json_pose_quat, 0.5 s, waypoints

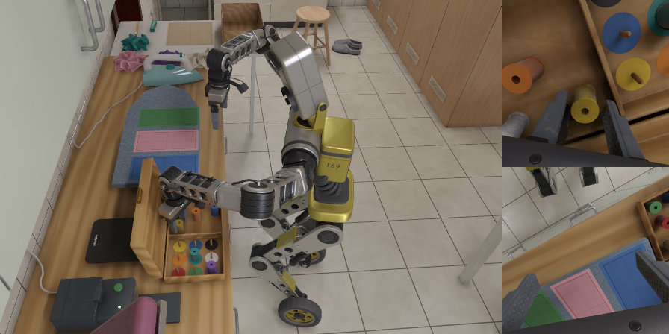R 336 59 260, 0 0 -100, 0 100 0, 110. L 404 372 43, 0 0 -100, 34 94 0, 40. Base. Camera 51 1153 1128, 11 -70 -70, -98 -18 3
{"right": {"position": [0.336, 0.059, 0.260], "rotation": [0.000, 0.000, -1.000, 0.000], "gripper": 0.110}, "left": {"position": [0.404, 0.372, 0.043], "rotation": [0.001, -0.172, -0.985, -0.001], "gripper": 0.040}, "base": [0.000, 0.000, 0.000]}

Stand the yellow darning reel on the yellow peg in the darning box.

{"right": {"position": [0.336, 0.058, 0.261]}, "left": {"position": [0.404, 0.372, 0.049], "gripper": 0.021}}
